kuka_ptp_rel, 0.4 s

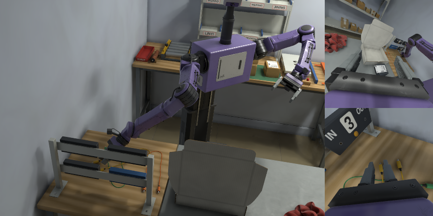R joints 90 33 -49 96 -14 34 -113, 156 -789 72, -3 -76 -65, -100 4 0, 27. L joints 139 61 38 129 30 -18 97, 460 53 397, 31 -92 -25, -87 -38 32, 94. Torso joints 832. Base. Camera 1415 -1247 1222, -72 45 -53, 51 86 4

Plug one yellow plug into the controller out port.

R: PTP_REL {A1 -7.63, A2 0.89, A3 4.53, A4 -6.46, A5 4.20, A6 -1.38, A7 0.06}
